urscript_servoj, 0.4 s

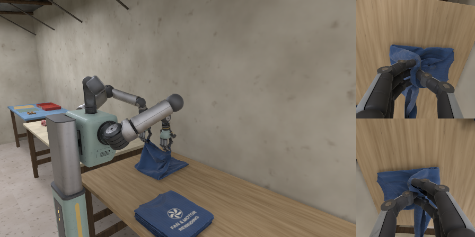R joints 121 25 -117 106 -69 18 -12, 530 -119 214, 8 -1 -100, -100 -1 -8, 0, tips 0 -2 142, 23 1 143, 0 15 148, -23 -1 143. L joints 120 26 -116 106 -71 18 -13, 531 124 213, 8 0 -100, 100 0 8, 4, tips 0 8 142, 23 -9 144, 0 -14 146, -23 -9 144. Torso joints 722. Base. Camera -476 -1201 804, 69 68 -24, 70 -71 1
servoj([2.1100, 0.4362, -2.0378, 1.8463, -1.2127, 0.3217, -0.2086]) # right
rq_move(255) # right
set_thumb([0.000, -0.002, 0.142]) # right
set_index([0.023, 0.001, 0.143]) # right
set_middle([0.000, 0.015, 0.148]) # right
set_ring([-0.023, -0.001, 0.143]) # right
servoj([2.0937, 0.4584, -2.0184, 1.8439, -1.2318, 0.3126, -0.2192]) # left
rq_move(246) # left
set_thumb([0.000, 0.008, 0.142]) # left
set_index([0.023, -0.009, 0.144]) # left
set_middle([0.000, -0.014, 0.146]) # left
set_ring([-0.023, -0.009, 0.144]) # left
set_torso([0.722])
set_base([0.000, 0.000, 0.0000])

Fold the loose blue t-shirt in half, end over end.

servoj([2.1014, 0.4270, -2.0425, 1.8244, -1.2091, 0.3206, -0.2205]) # right
set_thumb([0.000, 0.009, 0.136]) # right
set_index([0.023, -0.001, 0.143]) # right
set_middle([0.000, 0.000, 0.142]) # right
servoj([2.0859, 0.4517, -2.0235, 1.8243, -1.2282, 0.3108, -0.2315]) # left
rq_move(255) # left
set_thumb([0.000, -0.003, 0.136]) # left
set_index([0.023, -0.004, 0.143]) # left
set_middle([0.000, -0.005, 0.143]) # left
set_ring([-0.023, -0.005, 0.143]) # left
